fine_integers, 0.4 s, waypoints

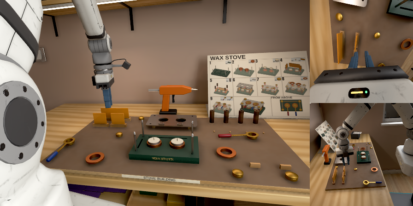R 576 203 120, 0 0 -100, -93 -38 0, 20. Base. Camera -13 -204 329, 90 33 -30, 32 -94 -6
57622,20294,12048,26067,-17491,-27,1972,0,0,0

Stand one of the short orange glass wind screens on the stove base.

59301,25471,10216,23809,-20543,-59,1972,-7,0,0
